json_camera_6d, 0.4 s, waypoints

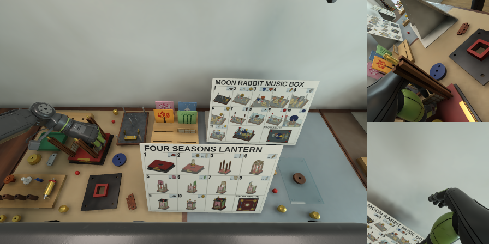R 290 -293 339, 0 58 82, 0 -82 58, 96, tips 15 -12 123, 21 106 124, 4 106 125, -13 107 122, -28 104 102. L -374 104 675, 0 57 82, -100 -6 4, 16, tips 15 -32 124, 24 -62 125, 7 -62 125, -10 -40 62, -22 -40 55. Base. Head 0 55. Camera 682, 0 -57 -82
{"right": {"position": [0.290, -0.293, 0.339], "rotation": [-1.000, 0.001, 0.000, 0.000, -0.817, 0.576], "gripper": 0.096, "thumb": [0.015, -0.012, 0.123], "index": [0.021, 0.106, 0.124], "middle": [0.004, 0.106, 0.125], "ring": [-0.013, 0.107, 0.122], "little": [-0.028, 0.104, 0.102]}, "left": {"position": [-0.374, 0.104, 0.675], "rotation": [-0.067, 0.817, -0.572, -0.998, -0.056, 0.037], "gripper": 0.016, "thumb": [0.015, -0.032, 0.124], "index": [0.024, -0.062, 0.125], "middle": [0.007, -0.062, 0.125], "ring": [-0.010, -0.040, 0.062], "little": [-0.022, -0.040, 0.055]}, "base": [0.000, 0.000, 0.000], "head": [0.001, 0.960]}

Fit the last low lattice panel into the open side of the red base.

{"right": {"position": [0.290, -0.293, 0.339], "rotation": [-1.000, 0.000, 0.000, 0.000, -0.817, 0.576], "gripper": 0.096, "thumb": [0.015, -0.012, 0.123], "index": [0.021, 0.106, 0.124], "middle": [0.004, 0.106, 0.125], "ring": [-0.013, 0.107, 0.122], "little": [-0.028, 0.104, 0.102]}, "left": {"position": [-0.374, 0.102, 0.673], "rotation": [-0.067, 0.817, -0.572, -0.998, -0.056, 0.037], "gripper": 0.016, "thumb": [0.015, -0.032, 0.125], "index": [0.024, -0.062, 0.125], "middle": [0.006, -0.062, 0.125], "ring": [-0.010, -0.040, 0.066], "little": [-0.022, -0.040, 0.060]}, "base": [0.000, 0.000, 0.000], "head": [-0.002, 0.958]}
